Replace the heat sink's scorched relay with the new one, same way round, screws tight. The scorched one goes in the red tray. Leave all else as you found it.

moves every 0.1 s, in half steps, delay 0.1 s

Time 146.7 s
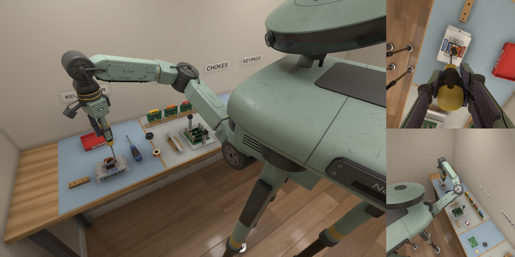C540 R424608372500600500416500554030e495575421

R500502500501386501500
R497502500500388500500e501500501
R497502500500386500500e500500500
R500502500500390500500e501502501
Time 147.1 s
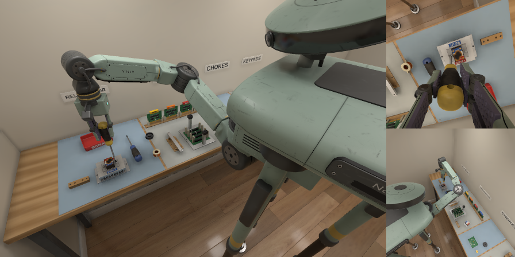C540 R424608372501600500404501472030e494576421

R500502500499386501500e504496501
R497502500500386500500
R499502499500396500500e503496500
R500502500500436500500
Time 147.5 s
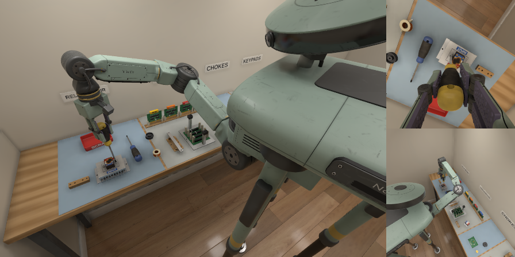C540 R424608372500600500459500409030e494576421

R500502500499478501500
hold
hold
R499494499
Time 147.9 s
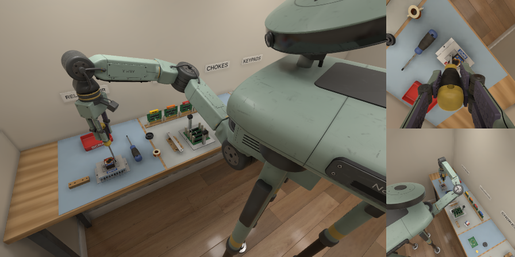C540 R424608372500600500477500403030e495575421

R499488499500510500500
R500488500501548501500e510476496
R501494501501590501500e518466496
R501498501499608501500
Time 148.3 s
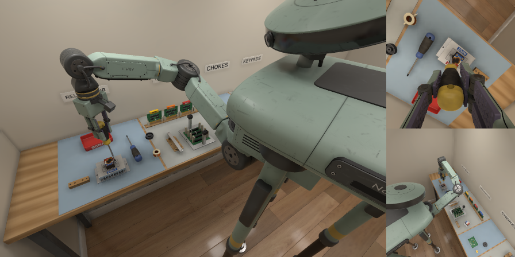C540 R424607372500600501453501412030e495572420

R500500500499612501500
R499498499499614501500e507484496
R501498499500614500500e504492499
R500500500500612500500e500500500
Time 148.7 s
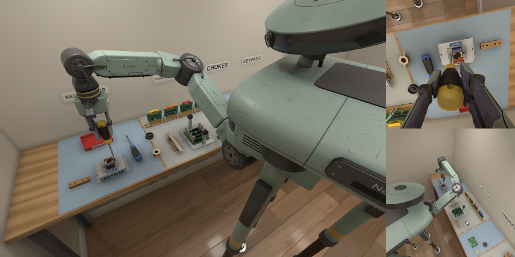C540 R424607372500600500402500478030e498567419

R500500500500610500500e503498500
R500500500499612501500e499502501
R500500500501612501500e501500501
R500500500500610500500e500502500
